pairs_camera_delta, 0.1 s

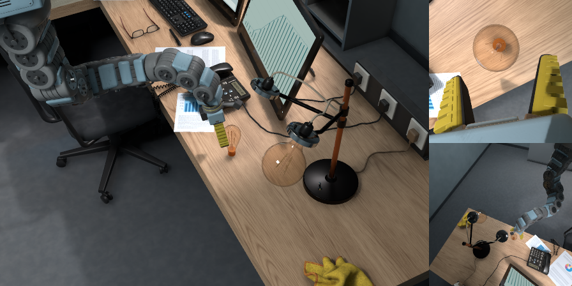R 24 -33 1970, 22 64 73, 17 72 -68, 92. Base. Camera 1541, -3 -68 -73

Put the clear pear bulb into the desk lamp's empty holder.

position x=+19 y=+9 z=+15 rotation rx=-0.2 ry=-1.4 rz=+6.3 | base forward=+0 left=+0 turn_left=+0.0
